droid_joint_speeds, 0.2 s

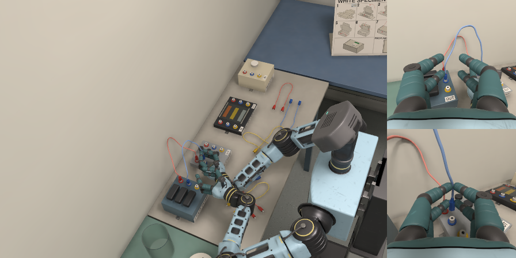R joints 52 -2 -90 56 -34 -95 -161, 625 -73 103, 85 -53 5, -53 -85 0, 0, tips 19 -5 132, 19 11 131, -19 12 131, -19 -9 130. L joints 69 45 -103 121 -34 -68 -164, 547 69 189, 97 -26 -2, -26 -97 0, 26, tips 18 21 131, 19 -21 131, -19 -21 131, -19 21 131. Torso joints 685. Base. Camera -11 815 1615, 38 -51 -77, -88 -45 -13

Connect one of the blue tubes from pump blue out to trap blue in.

[-0.06, -0.12, -0.01, -0.27, -0.01, 0.06, 0.11, 1.00, 0.000, 0.000, 0.000, 0.000, 0.000, 0.000, 0.000, 0.000, 0.000, 0.000, 0.000, 0.000, 0.00, 0.00, 0.00, 0.00, 0.00, 0.00, 0.00, 0.77, 0.000, 0.000, 0.000, 0.000, 0.000, 0.000, 0.000, 0.000, 0.000, 0.000, 0.000, 0.000, 0.000, 0.000, 0.000, 0.00]
